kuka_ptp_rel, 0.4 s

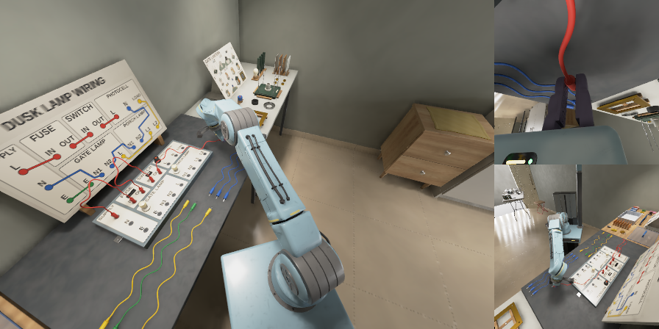R joints -11 64 5 53 -42 75 73, 743 113 51, 7 -23 -97, 95 32 -1, 12. Torso joints 494. Base. Camera 15 165 678, 63 -17 -76, -26 -97 0

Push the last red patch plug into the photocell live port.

PTP_REL {A1 5.80, A2 -2.53, A3 9.29, A4 -5.28, A5 5.81, A6 11.16, A7 -8.95}
GRIP(0.0)
